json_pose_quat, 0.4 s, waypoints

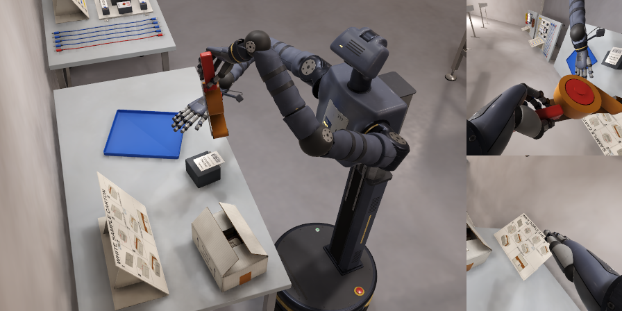R 541 -271 340, 37 17 -91, 83 38 41, 30, tips 56 103 75, 27 144 97, 4 153 102, -18 145 97, -40 124 84. L 561 -89 711, 64 0 -77, 5 100 4, 15, tips 18 -28 124, 28 -58 124, 4 -59 124, -11 -45 112, -22 -47 105. Base. Camera 1009 1069 1648, -30 -64 -71, -91 40 2
{"right": {"position": [0.541, -0.271, 0.340], "rotation": [0.112, 0.529, 0.822, 0.175], "gripper": 0.030, "thumb": [0.056, 0.103, 0.075], "index": [0.027, 0.144, 0.097], "middle": [0.004, 0.153, 0.102], "ring": [-0.018, 0.145, 0.097], "little": [-0.040, 0.124, 0.084]}, "left": {"position": [0.561, -0.089, 0.711], "rotation": [0.342, 0.029, 0.939, 0.013], "gripper": 0.015, "thumb": [0.018, -0.028, 0.124], "index": [0.028, -0.058, 0.124], "middle": [0.004, -0.059, 0.124], "ring": [-0.011, -0.045, 0.112], "little": [-0.022, -0.047, 0.105]}, "base": [0.000, 0.000, 0.000]}

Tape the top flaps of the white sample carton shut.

{"right": {"position": [0.540, -0.274, 0.339], "rotation": [0.113, 0.529, 0.822, 0.176], "index": [0.027, 0.143, 0.097], "ring": [-0.017, 0.144, 0.098]}, "left": {"position": [0.559, -0.093, 0.712], "rotation": [0.341, 0.029, 0.939, 0.013], "gripper": 0.001, "thumb": [0.018, -0.065, 0.108], "index": [0.020, -0.038, 0.115], "middle": [0.004, -0.054, 0.122], "ring": [-0.010, -0.036, 0.104], "little": [-0.021, -0.046, 0.105]}, "base": [0.000, 0.000, 0.048]}
